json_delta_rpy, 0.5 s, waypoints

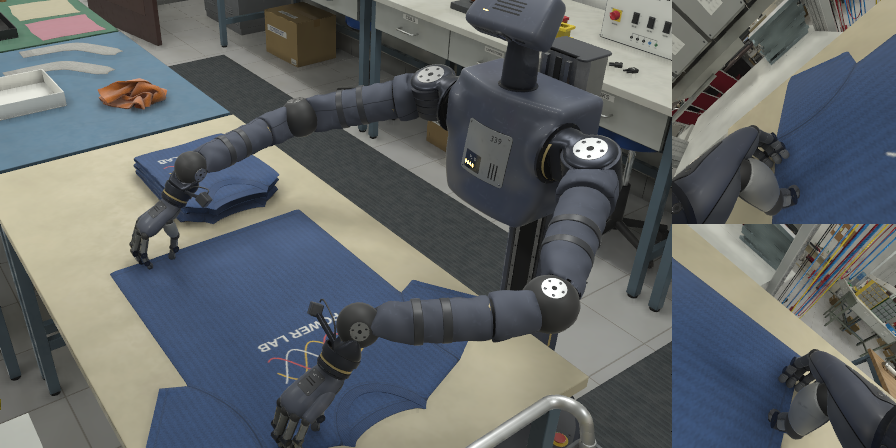R 717 -386 817, 0 0 -100, 100 0 0, 40, tips 15 20 124, 21 74 126, 4 75 125, -12 75 122, -28 77 109. L 718 223 816, 0 0 -100, -100 0 0, 40, tips 15 -19 124, 21 -74 125, 4 -74 125, -12 -75 122, -28 -77 109. Base. Camera 1155 974 1783, -47 -70 -54, -83 56 0

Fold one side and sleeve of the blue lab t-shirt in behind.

{"right": {"position": {"x": 0.3, "y": 0.9, "z": -4.9}, "rotation": {"roll": 0.0, "pitch": 0.1, "yaw": 0.0}, "grip": 0.42, "thumb": {"thumb_x": 0.9, "thumb_y": -0.9, "thumb_z": 1.0}, "index": {"index_x": 0.0, "index_y": 0.2, "index_z": 0.0}, "middle": {"middle_x": 0.0, "middle_y": 0.0, "middle_z": 1.0}, "ring": {"ring_x": 0.0, "ring_y": -0.4, "ring_z": 0.0}, "little": {"little_x": 0.0, "little_y": -0.2, "little_z": 0.0}}, "left": {"position": {"x": -0.5, "y": -0.8, "z": -3.7}, "rotation": {"roll": 0.0, "pitch": 0.2, "yaw": 0.0}, "grip": 0.43, "thumb": {"thumb_x": 1.0, "thumb_y": 0.0, "thumb_z": 1.0}, "index": {"index_x": 0.9, "index_y": -0.5, "index_z": -0.2}, "middle": {"middle_x": 0.0, "middle_y": -0.2, "middle_z": 0.1}, "ring": {"ring_x": 0.0, "ring_y": 0.2, "ring_z": 0.0}, "little": {"little_x": 0.0, "little_y": 0.2, "little_z": 0.0}}}
